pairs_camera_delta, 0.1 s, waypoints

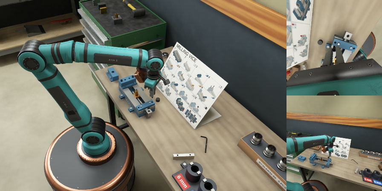R 51 -11 1301, -1 71 70, -48 61 -63, 11. Camera 1842, 1 -72 -70

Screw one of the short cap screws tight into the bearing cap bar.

position x=+1 y=+11 z=+2 rotation rx=-0.7 ry=-1.0 rz=-1.2 grip=-11
